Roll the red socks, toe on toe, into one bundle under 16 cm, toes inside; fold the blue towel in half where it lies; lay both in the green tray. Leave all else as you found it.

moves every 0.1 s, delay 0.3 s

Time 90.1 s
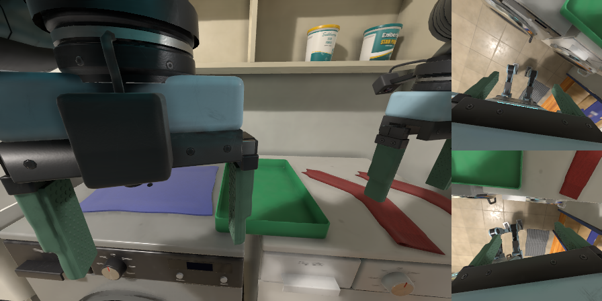C520 R564535297500600499597500523110e621496249 L488533275499600500597501523110e418506259 E487520

hold
R500498500 L500498500e501502503
R500492499e499491497 L500492499e503504507
R500486499e498483495 L500486499e505501508
R500480499e498478494 L500480499e507496507
R500475499501500500500e497475494 L500475499501500500500e508491505
R500474500e497475495 L500474500e506485501
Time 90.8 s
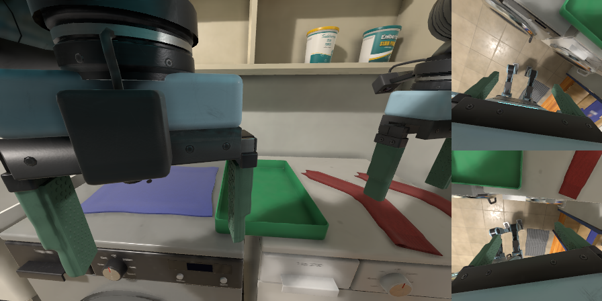C520 R564535298500600499597500523110e621496249 L488533275499600500597500523110e418509260 E487520

R500476500e497476496 L500477500e503481498
R500479500e498478497 L500480500e501479496
R500480500e498479498 L500480500e501479496
R500480501e498479498 L500479501e501479496
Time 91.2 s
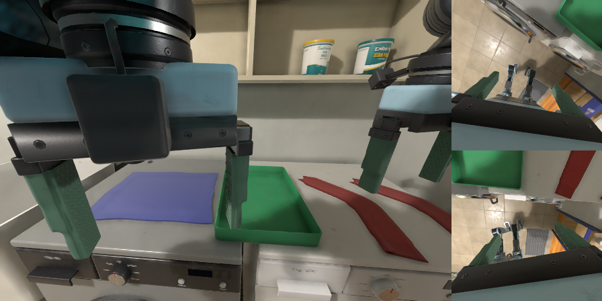C520 R564534300500600500597500523110e619494249 L487532277500600501597500523110e420513265 E487520

R500479501e498478498 L500480501e501479496
R500480500e498478498 L500480500e501479497
R500480500e498478498 L500479500e501479497
R500478500e498478498 L500478500e501479496
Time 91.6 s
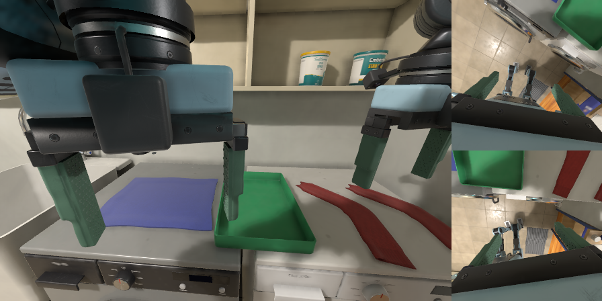C520 R563533303500600500597500523110e618495250 L487532280499600501597500523110e420514266 E487520

R500478500e498478498 L500479500e501479496
R500480500e498478498 L500480500e501480497
R500485501e499479499 L500484501e500482498
R500491501499500500500e500483501 L500490501499500500500e499486498
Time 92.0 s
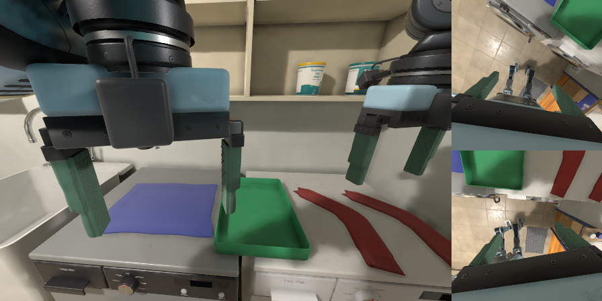C520 R562533305500600500597500523110e616494252 L486532282499600501597500523110e420514266 E487520

R500497501 L499498502
R500500501
hold
hold
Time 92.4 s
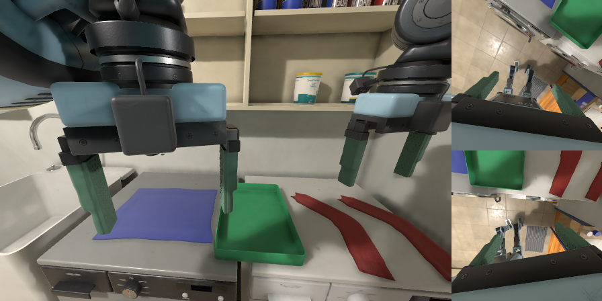C520 R562536308500600499597500523110e615494254 L486534285499600500597500523110e419515268 E487520

hold
B501500499
B508499496
B521497490
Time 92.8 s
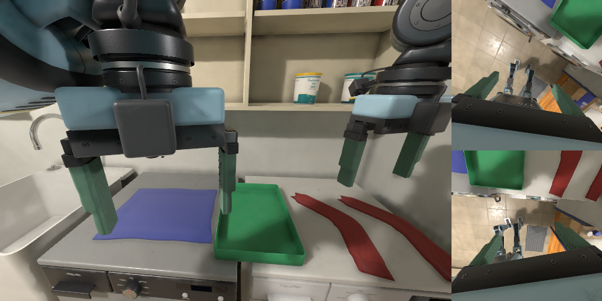C520 R562536308500600499597500523110e615494254 L485535285499600500597500523110e419515268 E487520

B536494483
B548492476
L500501505 B556491472
B560490470
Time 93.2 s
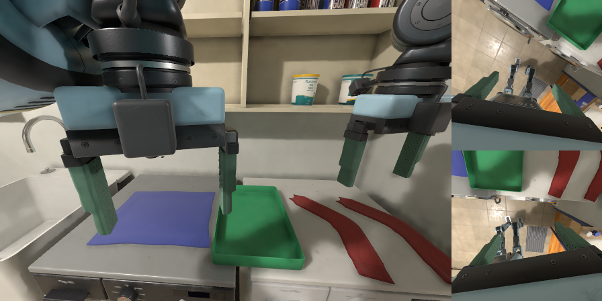C520 R562536308500600500597500523110e615494254 L485534285499600501597500523110e419515267 E487520

B560490470
B556491472
B549492475
B539494480
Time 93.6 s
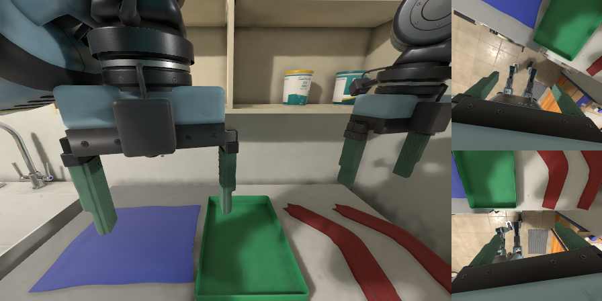C520 R562536308500600499597500523110e615494252 L485534285500600500597500523110e419515263 E487520

B526496487
B512498494
hold
hold
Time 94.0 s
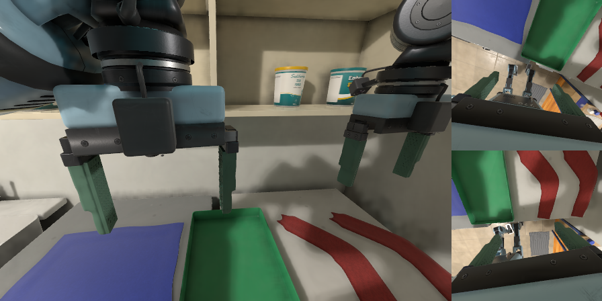C521 R562536308500600499597500523110e615494252 L485534285499600500597501523110e419515265 E487520

hold
hold
hold
hold
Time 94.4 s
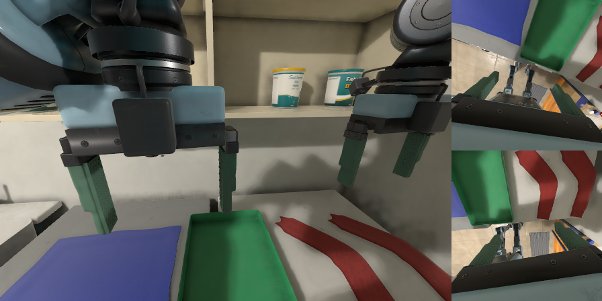C520 R562536308500600499597500523110e615494255 L485534285499600500597501523110e419515268 E487520

hold
hold
hold
hold
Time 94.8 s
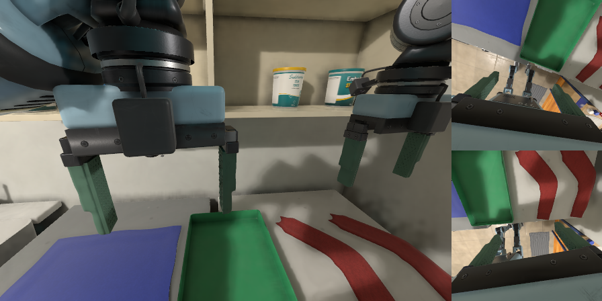C520 R562536308500600499597500523110e615494254 L485534285499600500597500523110e419515268 E487520

E495513
E487534
E480553
E480553
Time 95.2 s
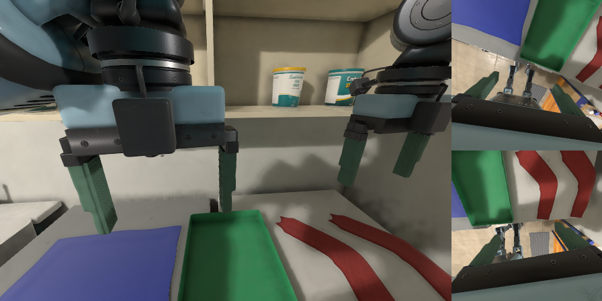C520 R562536308500600499597500523110e615494254 L485534285499600500597500523110e419515268 E487520

hold
hold
hold
hold
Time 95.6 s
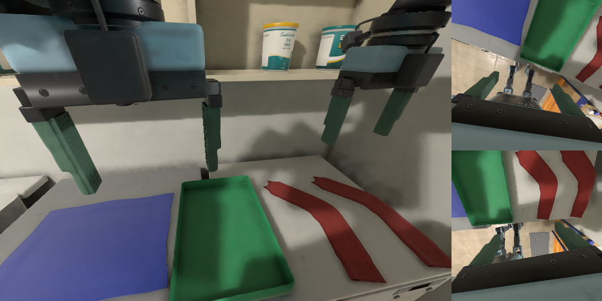C531 R556531313500600499595500530110e613489263 L481530284499600500595500530110e416510262 E482531

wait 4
R502500500500501500500
R506500501501503500500
R512500502502506500500
R518499503502509500500
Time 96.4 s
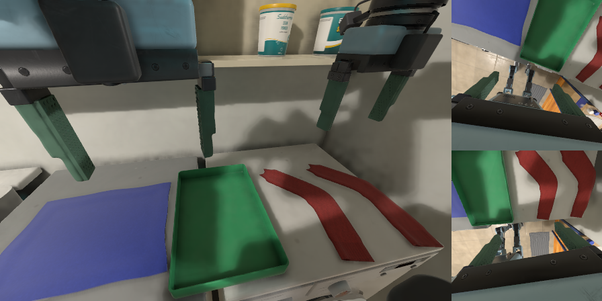C534 R554531314500600499595500532110e612488265 L480529284499600500595500531110e416509261 E482533

R523499504503511500500
R527500504503513500500
R531502504503516500500e516508485
R534503504504518501500e517510483
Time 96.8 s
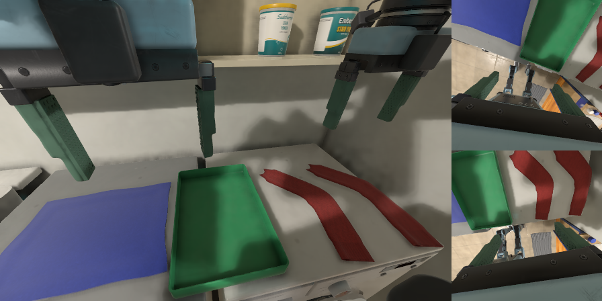C534 R558531314500600501597500526110e615490263 L480529284499600500595500531110e416509261 E482533

R536505503504519501500
R538508502504520501500
R539511501503521502500
R539514501503522503500
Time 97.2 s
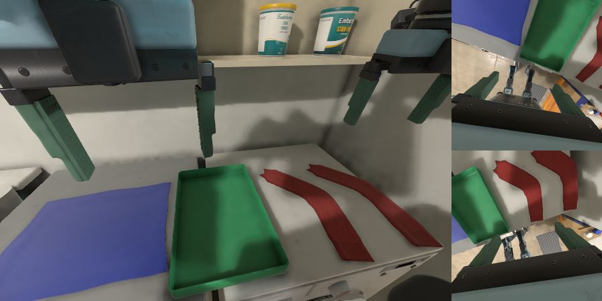C534 R572531316500600507600500501110e622494257 L480529284500600500595500531110e416509261 E482533

R537517501503522503500
R533520501502521502500
R529523502501521503500e517528493
R525525503501520503500e516532497
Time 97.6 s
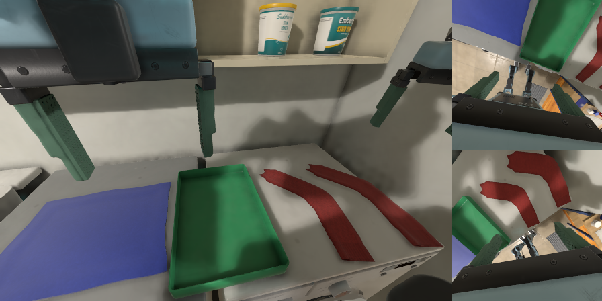C534 R586535317500599511597503474110e632503251 L480529284500600500595500531110e416509261 E482533

R520526504501519503500e514533500
R515527505501518503500e512534503
R509527507501517503500e509532507
R504526509501516502500e506529510
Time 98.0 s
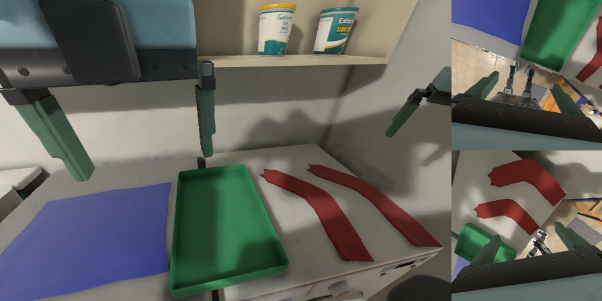C534 R601545318499599514581509443110e640516248 L480529284500600500595500531110e416509261 E482533

R499524510501514501500e504529513
R495522511501512501500e501525516
R492519512502511501500e499522517
R490516512502510500500e498519517
